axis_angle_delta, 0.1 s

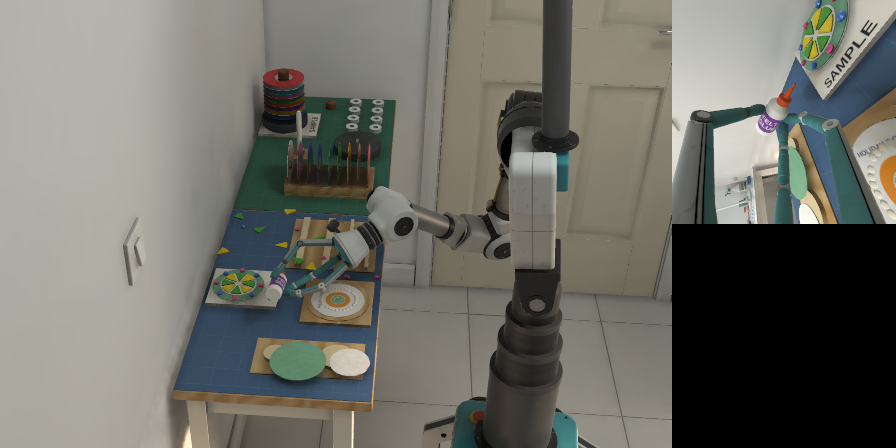R 536 95 840, 75 55 -38, -50 9 -86, 18, tips 0 -38 199, 4 2 200, -4 2 200. Base. Camera 109 1666 2099, 16 -81 -56, -98 -20 0

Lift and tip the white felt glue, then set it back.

position: 1.8 0.1 -0.1; rotation: -0.78 -0.49 0.39 22.0; gripper: 3.3; thumb: 0.0 1.5 -0.3; index: -2.4 -1.3 -1.2; middle: 2.4 -1.3 -1.2
base: 0.0 0.0 0.0
